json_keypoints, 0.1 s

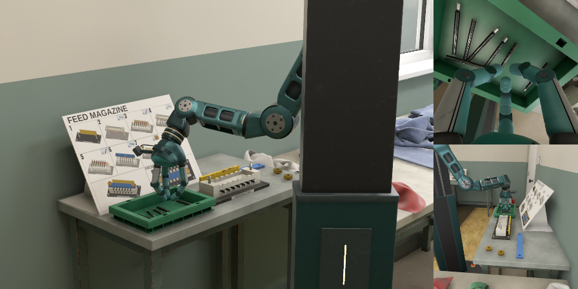R 153 444 56, -3 3 -100, 73 -68 -4, 14, tips 0 -15 153, 13 8 153, -13 7 152. Base. Camera -1674 256 707, 96 3 -27, 3 -100 0
{"arm": {"points": [157.0, 440.1, 176.0, 141.1, 455.2, 56.8, 165.6, 432.2, 55.4], "thumb": [0.0, -14.9, 152.7], "index": [13.5, 7.8, 152.9], "middle": [-12.9, 7.5, 152.2]}, "base": [0.0, 0.0, 0.000]}

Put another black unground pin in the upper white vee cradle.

{"arm": {"points": [157.9, 441.4, 160.0, 141.9, 456.7, 40.9, 166.7, 433.5, 39.4], "thumb": [0.0, -15.1, 152.8], "index": [13.4, 7.4, 152.9], "middle": [-13.2, 7.5, 152.3]}}
